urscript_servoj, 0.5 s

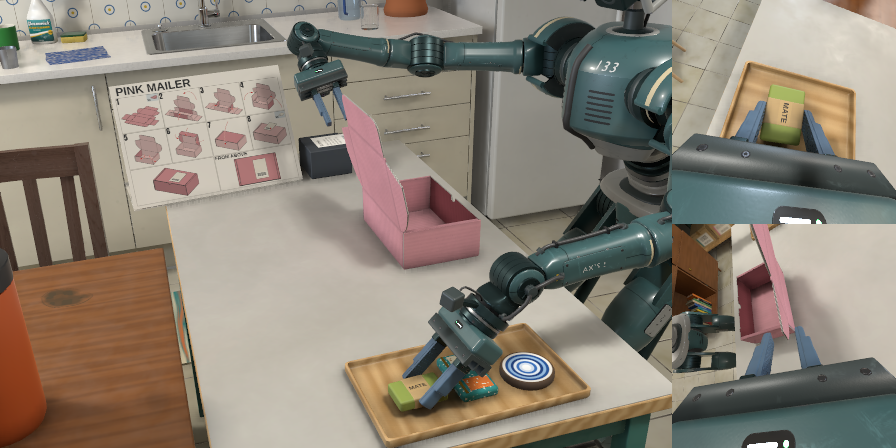R joints 89 24 -56 29 108 -109 -70, 600 -206 1021, -16 70 -69, 98 1 -21, 31. L joints 63 53 -61 55 72 -41 3, 678 501 833, 70 3 -71, 6 -100 1, 50. Torso joints 318. Base. Camera 1000 1309 1515, -22 -87 -43, -96 27 -4
servoj([1.5505, 0.4202, -0.9791, 0.5122, 1.8814, -1.8955, -1.2217]) # right
rq_move(183) # right
servoj([1.0920, 0.9201, -1.0669, 0.9514, 1.2548, -0.7143, 0.0443]) # left
rq_move(140) # left
set_torso([0.318])
set_base([0.000, 0.000, 0.0000])

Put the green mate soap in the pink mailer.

servoj([1.5528, 0.4169, -0.9798, 0.5057, 1.8803, -1.8962, -1.2242]) # right
servoj([1.1339, 1.0804, -1.1107, 1.3395, 1.3121, -0.8735, 0.0137]) # left
rq_move(149) # left
set_base([0.000, 0.000, 0.0001])
